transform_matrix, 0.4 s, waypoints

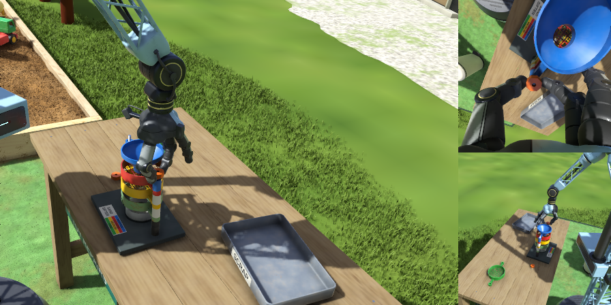R 484 362 986, 0 0 -100, -10 99 0, 23, tips 0 -26 175, 30 98 175, 0 21 177, -30 101 173. Base. Camera 1096 -392 1652, -41 75 -52, 83 54 12
matrix: -0.995 -0.103 0.004 0.484 -0.103 0.995 -0.004 0.362 -0.004 -0.004 -1.000 0.986; gripper: 0.023; thumb: 0.000 -0.026 0.175; index: 0.030 0.098 0.175; middle: 0.000 0.021 0.177; ring: -0.030 0.101 0.173
base: 0.000 0.000 0.000

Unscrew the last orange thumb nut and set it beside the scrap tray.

matrix: -0.991 -0.136 0.004 0.486 -0.136 0.991 -0.004 0.363 -0.003 -0.004 -1.000 0.990; gripper: 0.009; thumb: 0.000 -0.008 0.168; index: 0.030 0.095 0.176; middle: 0.000 -0.004 0.166; ring: -0.030 0.097 0.176
